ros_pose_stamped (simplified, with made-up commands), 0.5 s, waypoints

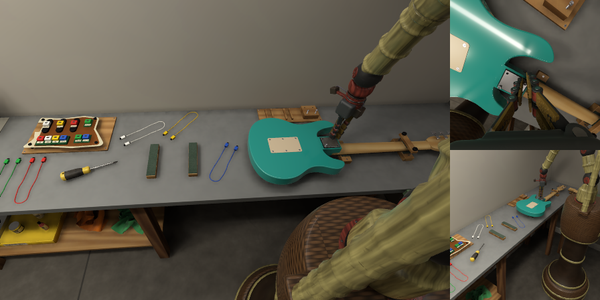R 548 -146 101, -1 0 -100, 55 -84 -1, 8. Base. Camera -89 362 832, 62 -7 -78, -7 -100 3
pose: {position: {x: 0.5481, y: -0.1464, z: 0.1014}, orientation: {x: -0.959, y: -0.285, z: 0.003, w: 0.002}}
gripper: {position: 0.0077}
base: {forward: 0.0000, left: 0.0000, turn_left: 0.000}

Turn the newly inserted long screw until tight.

pose: {position: {x: 0.5493, y: -0.1507, z: 0.1017}, orientation: {x: -0.999, y: 0.043, z: 0.003, w: 0.000}}
gripper: {position: 0.0227}
base: {forward: 0.0002, left: -0.0002, turn_left: 0.000}
